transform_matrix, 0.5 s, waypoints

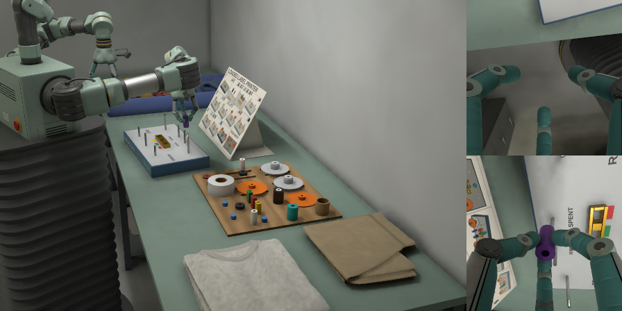R 567 -74 161, 12 -2 -99, -58 81 -9, 16, tips 0 -14 146, 15 9 146, -15 9 146. L 413 243 258, 0 0 -100, 0 -100 0, 61, tips 0 39 146, 33 -19 147, -33 -19 147. Base. Camera -624 -1699 866, 61 69 -40, 75 -66 0
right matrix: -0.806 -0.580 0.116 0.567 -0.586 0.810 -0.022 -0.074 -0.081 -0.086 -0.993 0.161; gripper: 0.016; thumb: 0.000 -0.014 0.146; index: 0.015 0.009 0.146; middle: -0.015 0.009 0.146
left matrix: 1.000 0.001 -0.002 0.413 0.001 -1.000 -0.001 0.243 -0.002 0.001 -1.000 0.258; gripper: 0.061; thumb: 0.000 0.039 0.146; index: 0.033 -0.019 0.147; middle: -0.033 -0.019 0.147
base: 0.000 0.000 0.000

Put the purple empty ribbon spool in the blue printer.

right matrix: -0.779 -0.616 0.119 0.568 -0.621 0.784 -0.011 -0.056 -0.086 -0.083 -0.993 0.156; gripper: 0.001; thumb: 0.000 -0.004 0.142; index: 0.002 0.002 0.139; middle: -0.001 0.002 0.138
left matrix: 1.000 0.001 -0.001 0.413 0.001 -1.000 0.000 0.242 -0.001 0.000 -1.000 0.259; thumb: 0.000 0.039 0.147; index: 0.034 -0.019 0.147
